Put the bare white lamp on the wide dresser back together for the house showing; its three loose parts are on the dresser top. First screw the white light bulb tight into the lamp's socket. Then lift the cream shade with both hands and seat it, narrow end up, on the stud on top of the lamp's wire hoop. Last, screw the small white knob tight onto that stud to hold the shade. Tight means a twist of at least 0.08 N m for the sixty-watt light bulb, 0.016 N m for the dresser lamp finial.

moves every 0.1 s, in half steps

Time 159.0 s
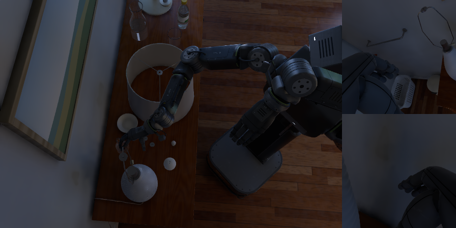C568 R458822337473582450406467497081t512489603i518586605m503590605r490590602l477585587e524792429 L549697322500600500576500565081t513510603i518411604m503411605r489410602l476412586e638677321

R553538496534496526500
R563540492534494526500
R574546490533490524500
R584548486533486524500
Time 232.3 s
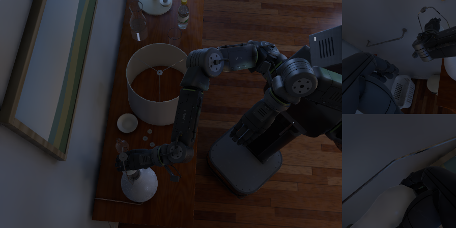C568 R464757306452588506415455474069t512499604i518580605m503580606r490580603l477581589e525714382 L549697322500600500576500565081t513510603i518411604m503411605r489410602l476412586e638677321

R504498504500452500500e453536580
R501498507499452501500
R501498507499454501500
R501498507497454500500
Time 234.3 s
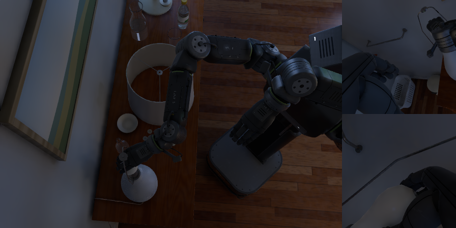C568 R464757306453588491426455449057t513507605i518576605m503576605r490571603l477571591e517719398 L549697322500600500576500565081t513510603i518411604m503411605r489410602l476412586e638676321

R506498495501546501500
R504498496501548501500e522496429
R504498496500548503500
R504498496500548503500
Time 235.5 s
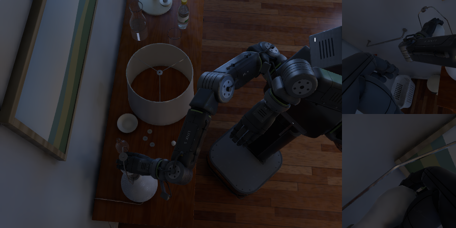C568 R464757305459588525411455510060t512505605i518577605m503577605r489571603l477571591e534719362 L549697322500600500576500565081t513510603i518411604m503411605r489410602l476412586e638677321

Rt500498500i500502500m500502500r500503500l500503500
Rt500497500i500503500m500503500r500503500
Rt500496500i500504500m500504500r500504500l501502500
Rt501495500i500501500m500501500r500506500l500505499
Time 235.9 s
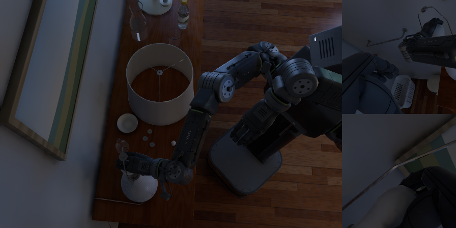C568 R464757305458588524411455510067t512502605i518581605m503581605r489575603l478575591e535719362 L549697322500600500576500565081t513510603i518411604m503411605r489410602l476412586e638677321

Rl500506498
Rr500504499l499505498
R503498503500492500500
R504498504500476500500
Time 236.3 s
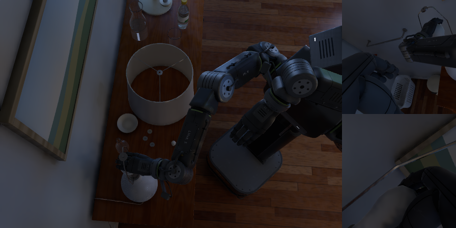C568 R464757305458588523411455508069t513499605i518580605m503580605r489580602l477581589e534719362 L549697322500600500576500565081t513510603i518411604m503411605r489410602l476412586e638677321

R504498507500462500500e468472563
R507498507500454500500e458480578
R505496509500454500500e459486580
R504498507500452500500e459496577
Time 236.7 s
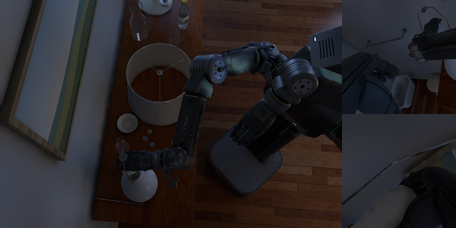C568 R464757306453587512412455484069t513499605i518580605m503580605r489580602l477581589e528714375 L549697322500600500576500565081t513510603i518411604m503411605r489410602l476412586e638677321

R503498506499452499500e456510580
R504500504499452499500e455524581
R504498504499454499500e455536578
R503498506499454501500
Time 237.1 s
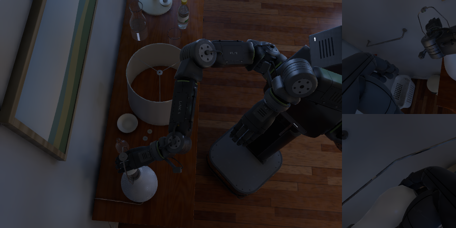C568 R464757306452588498421455459069t513499605i518580605m503580605r489580602l477581589e521716389 L549697322500600500576500565081t513510603i518411604m503411605r489410602l476412586e638677321

R501498507499452501500
R501498507500452500500
R503496506499460499500
hold
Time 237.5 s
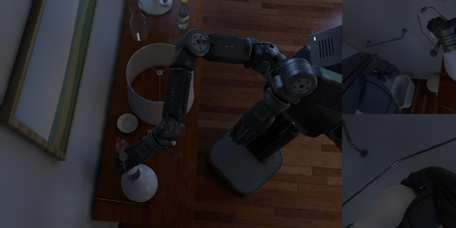C568 R464757306454587485434455440069t513499605i518580605m503580605r489580602l477581589e517720400 L549697322500600500576500565081t513510603i518411604m503411605r489410602l476412586e638677321

hold
R504498499500498500500
hold
R504498499
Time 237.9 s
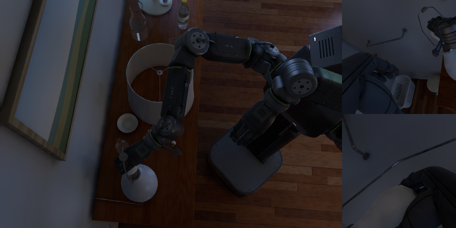C568 R464757306454588484435455439069t513499605i518580605m503580605r489580602l477581589e516720402 L549697322500600500576500565081t513510603i518411604m503411605r489410602l476412586e638677321

Rt500505500i500493500m500495500r500494500l500492503
hold
Ri500494500m500495500r500494500
Rt500504500i499500500m500501500r500496500
Rt500501500i499497501m500499500r500495500l500498500
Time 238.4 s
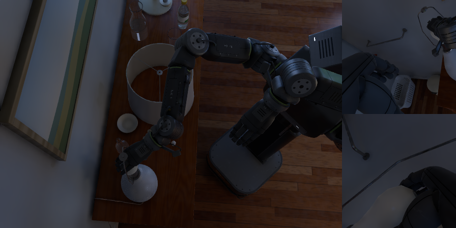C568 R464757306454588484435455439060t513504605i518576605m503577605r489573602l477573592e516720401 L549697322500600500576500565081t513510603i518411604m503411605r489410602l476412586e638677321

Rt500505500i499495501m500498500
R504498502t500510500i500491501m500496500
Rt500513500i500490500m500496500r500499500
R504500502500508500500m500496500
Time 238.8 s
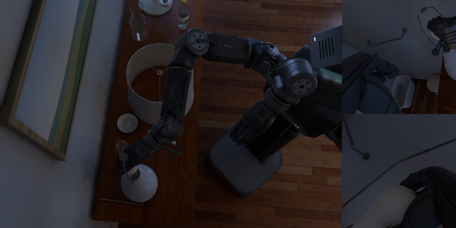C568 R464757306454588484435455439057t513507605i518576605m503577605r489571602l477572592e516720401 L549697322500600500576500565081t513510603i518411604m503411605r489410602l476412586e638677321

R504500499500524500500i499490500m500495500r500497500l500499500
R506500497500538500500
R504500496500546500500i499489500
R504500496501548501500t501512499e519492432
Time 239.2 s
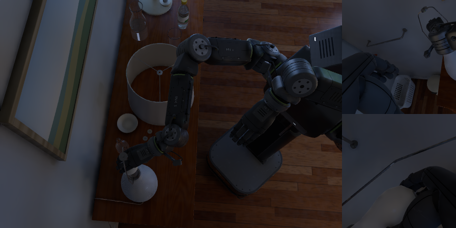C568 R464757306452588494423455455057t513507605i518576605m503576606r489570602l477571592e518719395 L549697322500600500576500565081t513510603i518411604m503411605r489410602l476412586e638677321

R504500496501548501500
R506500497501542501500
R504500499501530501500
R504500499499522501500
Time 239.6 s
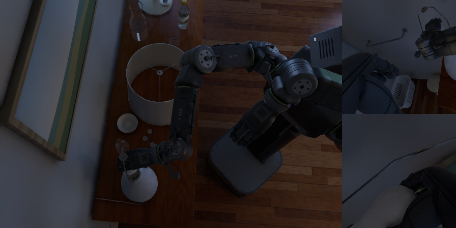C568 R464757306452588506415455474057t513507605i518576605m503576606r489570602l477571592e521719385 L549697322500600500576500565081t513510603i518411604m503411605r489410602l476412586e638677321

R504500499499518501500
R506500500500516500500
R504500499501516501500
R504500499501522501500e518502460
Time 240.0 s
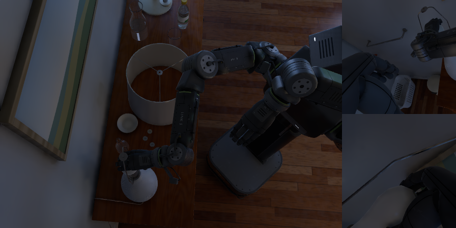C568 R464757305453588511412455483057t513507605i518576605m503576606r489570602l477571592e522719380 L549697322500600500576500565081t513510603i518411604m503411605r489410602l476412586e638677321

R503500497500532500500e533498438
R503502497500540500500e550494418
R503502497500546500500e565500401
R503498497501538501500t500506500i500495500m500498500r501499500e560508414
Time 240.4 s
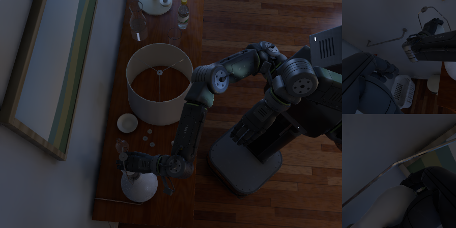C568 R464757305457588522411456504057t513507605i518576605m503577606r489570602l477571592e530718368 L550697322500600500576500565081t513510603i518411604m503411605r489410602l476412586e638677321

R503498497t500499500i500499500m500499500r500499500
Ri500501500m500501500r500501500l500501500
R504498502499502501500t500498500i500501500m500501500r500502500l500502500
Rt500498500i500502500m500502500r500503500l500502500
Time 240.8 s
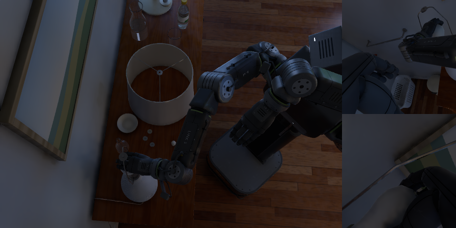C568 R464757305458588524411455510060t513505605i518578605m503578606r489571602l477572592e535719362 L549697322500600500576500565081t513510603i518411604m503411605r489410602l476412586e638677321

R504498502t500497500i500503500m500503500r500503500l500503500
Rt500496500i500504500m500504500r500503500l500503500
Rt500495500i500502500m500502500r500505500l500505499
Ri500499500m500499500r500506500l500506498
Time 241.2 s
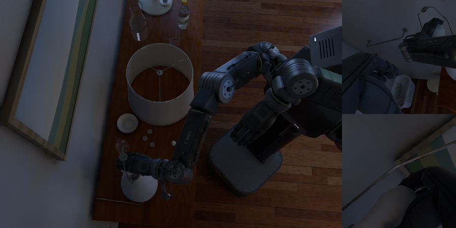C568 R464757305458588524411455510068t513500605i518581605m503581606r489576602l477576591e535719362 L549697322500600500576500565081t513510603i518411604m503411605r489410602l476412586e638677321

Rr501505500
R503498503500492500500
R504498504500476500500
R504498507500462500500e467472562
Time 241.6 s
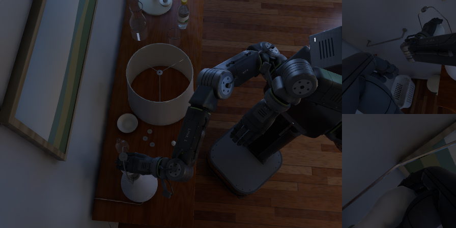C568 R464757305456587521411455503068t513499605i518580605m503580606r490580602l477581590e534717364 L549697322500600500576500565081t513510603i518411604m503411605r489410602l476412586e638677321

R507498507500456500500e458480578
R507498507500454500500
R505498506499452499500e460496579
R503498506499452499500e456510580
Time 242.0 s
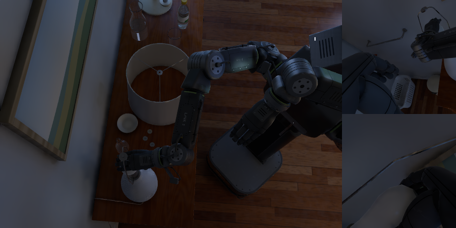C568 R464757306452587508414455477068t513499605i518579605m503580606r490580602l477581589e527713378 L549697322500600500576500565081t513510603i518411604m503411605r489410602l476412586e638677321

R504498504499452499500e453524582
R503498506500452500500i499500500e453536580
R503498506499452501500
R501498507499454501500
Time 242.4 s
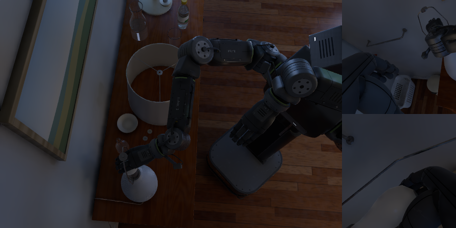C568 R464757306452587494424455453068t513499605i517580605m503580606r490580602l477581589e519718392 L549697322500600500576500565081t513510603i518411604m503411605r489410602l476412586e638677321

R501498507499454499500
R503498506499462499500
R503498503500476500500
hold
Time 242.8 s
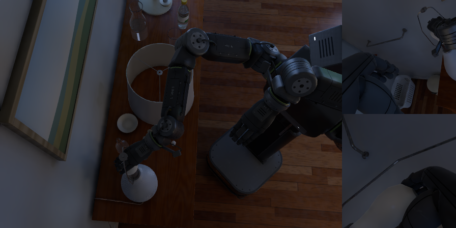C568 R464757306454587484435455439068t513499605i517580605m503580606r490580602l477581589e516720401 L549697322500600500576500565081t513510603i518411604m503411605r489410602l476412586e638677321

hold
Rt500505500i500499500m500496500r500495500l500496502
hold
Rm500495500r500495500
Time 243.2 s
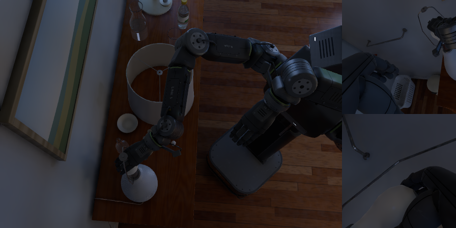C568 R464757306454587484435455438063t513503605i517579605m503577606r490576602l477577591e516720401 L549697322500600500576500565081t513510603i518411604m503411605r489410602l476412586e638677321

Rt500504500m500501500r500495500l500496501
Rt500501500i500498500m500500499r500497500
Rt500506500i500495500m500499499
Rt500510500i500493501m500497500
Rt500513500i500492501m500496500
hold
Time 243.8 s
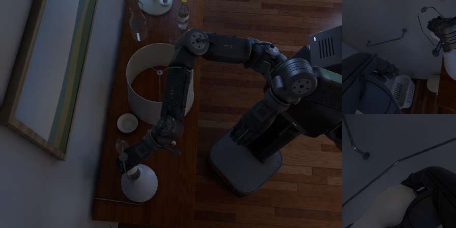C568 R464757306454587484435455439057t513508605i518577605m503577605r490572602l477574592e516720401 L549697322500600500576500565081t513510603i518411604m503411605r489410602l476412586e638677321

Rt501513499i500490500m500494500r500498500l500498500
R504498499500508500500t501512499
R506498497500524500500
R506498495500538500500
R506498495499546501500
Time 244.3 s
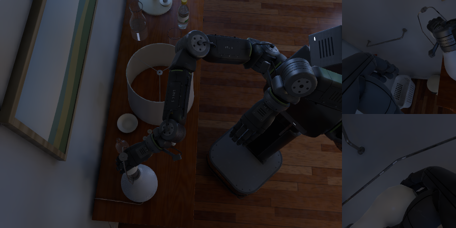C568 R464757306453588490428455447057t513507605i518576605m503576605r490571602l477572592e517720397 L549697322500600500576500565081t513510603i518411604m503411605r489410602l476412586e638677321

R506498495499546501500e518492433
R506498495500548500500
R504498496501548501500
R504498496501548501500
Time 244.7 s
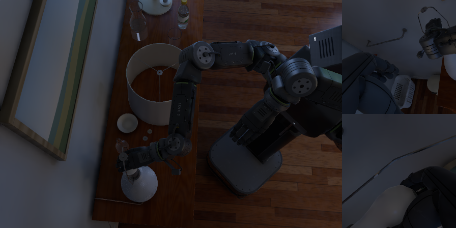C568 R464757306452588503416455470057t512507605i518576605m503576605r490571602l477572592e520719386 L549697322500600500576500565081t513510603i518411604m503411605r489410602l476412586e638677321

R506500495501548501500e531506418
R504500496501548501500e541502417
R503500495501548501500e553500407
R502500496501548501500e566504397
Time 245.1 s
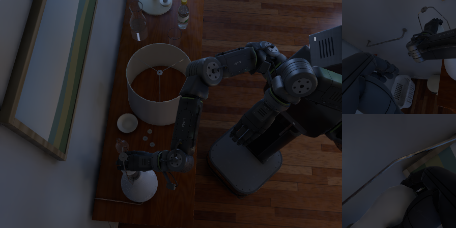C568 R464757306455588517411455495056t512507605i518576605m503576605r490571602l477572592e527719372 L549697322500600500576500565081t513510603i518411604m503411605r489410602l476412586e638677321

R504498496500538500500t501507500i499496500m500498500e561506413
R504496496499522501500t500499500i500499500m500499500
Ri500501500m500501500r500501500l500501500
Rt500498500i500501500m500501500r500502500l500502500
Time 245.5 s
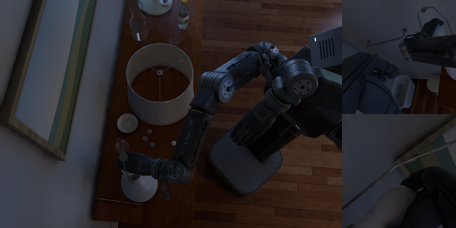C568 R464757305459588524411455510059t512506605i518577605m502577606r490571602l477572592e535719362 L549697322500600500576500565081t513510603i518411604m503411605r489410602l476412586e638677321

Rt500498500i500502500m500502500r500503500l500502500
R504498502t500497500i500503500m500503500r500503500l500503500
Rt500496500i500503500m500504500r500504500l500503499
Rt501495500i500501500m501501500r500506500l500506498
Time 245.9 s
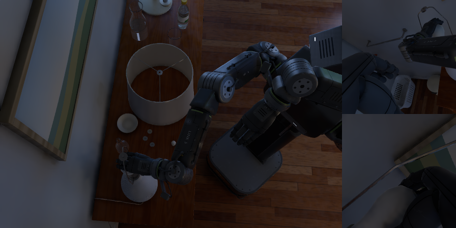C568 R464757305458588524411455510065t512503605i518580605m502580606r490575602l477576591e535719362 L549697322500600500576500565081t513510603i518411604m503411605r489410602l476412586e638677321

hold
Ri500499500
R503498503500492500500
R504498504500476500500
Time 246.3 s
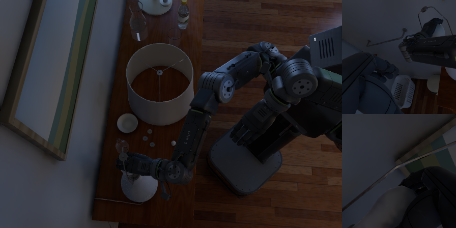C568 R464757305458588524411455509068t513499605i518580605m503580606r490580602l477581590e535719362 L549697322500600500576500565081t513510603i518411604m503411605r489410602l476412586e638677321

R504498507500462500500e467474565
R505498509500456500500e456480580
R507498507500454500500e456490580
R505498506500452500500e460496579
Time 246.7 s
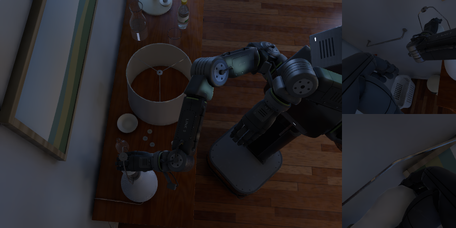C568 R464757305453587514412455487068t513499605i518580605m503580606r490580602l477581590e528714374 L549697322500600500576500565081t513510603i518411604m503411605r489410602l476412586e638676321

R504500504499452499500e457510581
R504498504499452499500e455522581
R503498506499452499500e455534581
R501496507499452501500
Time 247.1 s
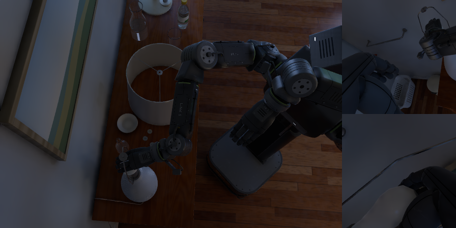C568 R464757305452588499419455462068t513499605i518580605m503580606r490580602l477581590e521716389 L549697322500600500576500565081t513510603i518411604m503411605r489410602l476412586e638677321

R501498507499454501500
R501498507499454501500
R504498504499462499500
R503498503499476499500
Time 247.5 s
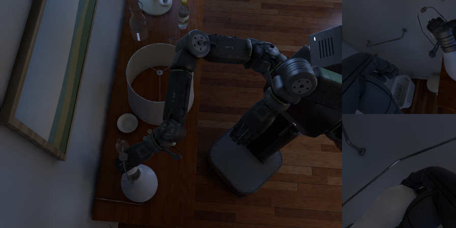C568 R464757306453587486433455442068t513499605i518580605m503580606r490580602l477581590e517720400 L549697322500600500576500565081t513510603i518411604m503411605r489410602l476412586e638677321

hold
hold
R504498499
hold
